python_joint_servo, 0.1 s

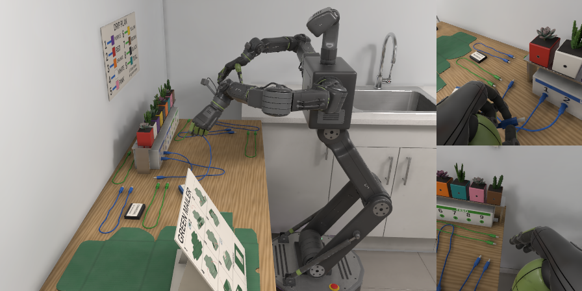R joints -3 100 14 127 -97 54 -111, 430 -300 198, 11 41 -91, 96 -27 0, 96, tips 15 -12 123, 21 106 124, 4 106 125, -13 107 122, -28 104 102. L joints 106 48 -106 111 57 -82 134, 552 221 134, 33 -29 -90, -53 -84 7, 2, tips 18 -34 106, 19 -57 108, 6 -45 63, -11 -43 56, -22 -42 51. Torso joints 432. Base. Camera 376 1712 764, 5 -91 -41, -100 -6 -1
right.servo_j([-0.047, 1.737, 0.251, 2.217, -1.686, 0.950, -1.932])
right.gripper.move(0.096)
right.move_thumb(0.015, -0.012, 0.123)
right.move_index(0.021, 0.106, 0.124)
right.move_middle(0.004, 0.106, 0.125)
right.move_ring(-0.013, 0.107, 0.122)
right.move_little(-0.028, 0.104, 0.102)
left.servo_j([1.841, 0.839, -1.845, 1.937, 1.002, -1.429, 2.341])
left.gripper.move(0.002)
left.move_thumb(0.018, -0.034, 0.106)
left.move_index(0.019, -0.057, 0.108)
left.move_middle(0.006, -0.045, 0.063)
left.move_ring(-0.011, -0.043, 0.056)
left.move_little(-0.022, -0.042, 0.051)
torso.move(0.432)
base.move(0.000, 0.000, 0.000)

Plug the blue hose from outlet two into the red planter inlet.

right.servo_j([-0.047, 1.733, 0.249, 2.218, -1.689, 0.950, -1.932])
left.servo_j([1.821, 0.782, -1.837, 1.702, 1.090, -1.414, 2.340])
left.gripper.move(0.000)
left.move_thumb(0.018, -0.040, 0.104)
left.move_index(0.020, -0.053, 0.105)
left.move_ring(-0.011, -0.043, 0.055)
left.move_little(-0.021, -0.042, 0.051)
torso.move(0.433)
